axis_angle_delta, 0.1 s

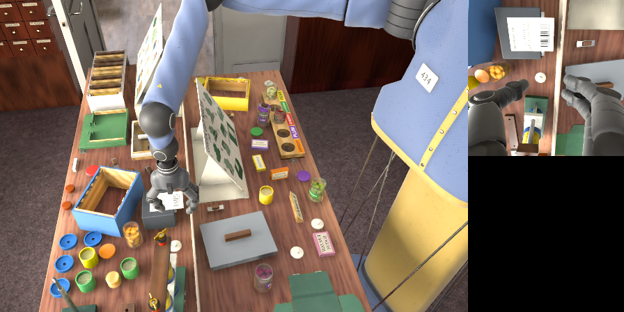R 727 -282 953, -1 -1 -100, -95 31 1, 64, tips 0 -44 177, 15 42 178, -15 42 178. Base. Camera 856 487 1956, -27 -64 -72, -92 39 0

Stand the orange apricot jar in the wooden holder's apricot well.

position: 5.3 -1.3 -1.1; rotation: -0.15 -0.64 0.75 1.0; gripper: 6.4; thumb: 0.0 0.0 0.0; index: 0.0 0.0 0.0; middle: 0.0 0.0 0.0
base: 0.0 0.0 0.0
